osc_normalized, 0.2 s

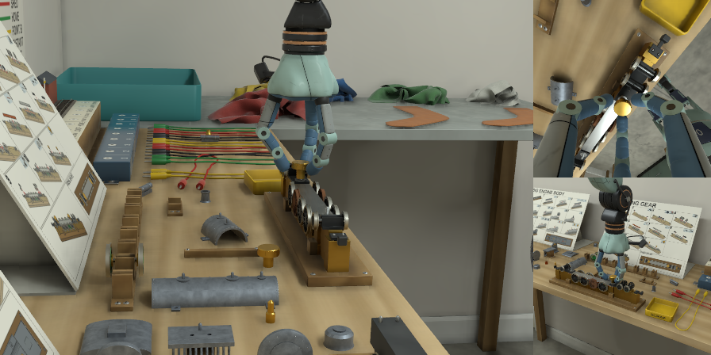R 404 24 83, 0 0 -100, -96 -27 0, 31, tips 0 -23 146, 20 11 146, -20 12 146. Base. Camera 340 1053 304, 10 -97 -23, -99 -11 3

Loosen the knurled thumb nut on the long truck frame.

[0.000, 0.000, 0.000, 0.000, 0.000, 0.007, 0.67, 0.000, 0.025, 0.001, -0.027, -0.010, 0.001, 0.022, -0.012, 0.003, 0.000, 0.000, 0.000]
